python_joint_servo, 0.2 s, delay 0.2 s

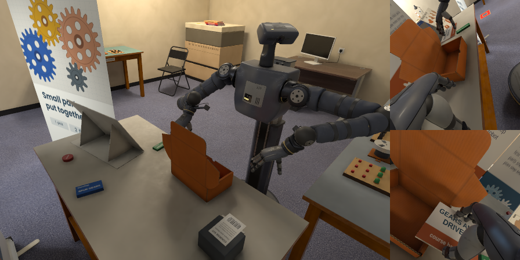R joints 38 38 -42 127 33 -91 54, 489 -125 937, 1 14 -99, 100 8 2, 76, tips 16 10 125, 20 93 127, 4 109 125, -12 99 121, -28 98 105. L joints 11 93 -24 130 102 -45 -30, 372 280 943, 0 0 -100, -50 87 0, 92, tips 15 8 124, 21 -98 127, 5 -101 126, -12 -102 122, -28 -101 104. Torso joints 687. Base. Camera 1130 635 1559, -60 -64 -49, -74 67 3
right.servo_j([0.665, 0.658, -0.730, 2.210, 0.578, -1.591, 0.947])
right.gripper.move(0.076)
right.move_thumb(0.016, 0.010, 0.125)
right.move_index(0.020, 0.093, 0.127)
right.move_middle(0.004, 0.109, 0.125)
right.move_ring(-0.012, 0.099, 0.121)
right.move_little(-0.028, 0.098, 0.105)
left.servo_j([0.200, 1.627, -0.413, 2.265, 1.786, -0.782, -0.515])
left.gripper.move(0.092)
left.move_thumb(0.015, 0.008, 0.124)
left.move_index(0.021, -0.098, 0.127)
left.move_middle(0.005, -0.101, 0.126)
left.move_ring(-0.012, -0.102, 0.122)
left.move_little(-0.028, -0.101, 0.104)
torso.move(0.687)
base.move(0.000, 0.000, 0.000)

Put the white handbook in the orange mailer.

right.servo_j([0.774, 0.348, -0.929, 2.070, 0.362, -1.729, 1.101])
right.gripper.move(0.061)
right.move_thumb(0.016, 0.025, 0.123)
right.move_index(0.020, 0.092, 0.127)
right.move_middle(0.004, 0.097, 0.126)
left.servo_j([0.200, 1.629, -0.414, 2.265, 1.789, -0.779, -0.517])
left.move_thumb(0.015, 0.008, 0.125)
left.move_index(0.021, -0.101, 0.125)
left.move_middle(0.004, -0.101, 0.125)
left.move_little(-0.028, -0.100, 0.104)
